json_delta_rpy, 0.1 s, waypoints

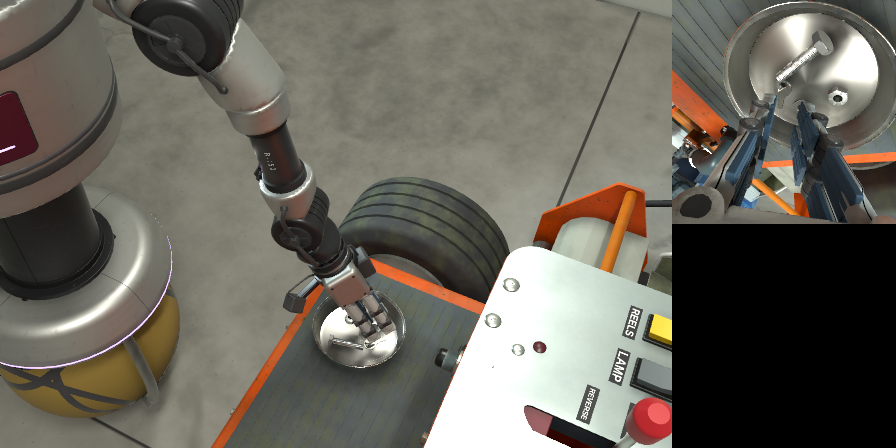R 265 468 57, 20 39 -90, -98 2 -21, 24. Camera 848 206 1051, -61 20 -77, 31 95 1

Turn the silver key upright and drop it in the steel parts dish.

{"arm": {"position": {"x": -0.8, "y": -1.8, "z": 30.0}, "rotation": {"roll": -0.1, "pitch": 0.0, "yaw": -0.1}, "grip": 0.33}}
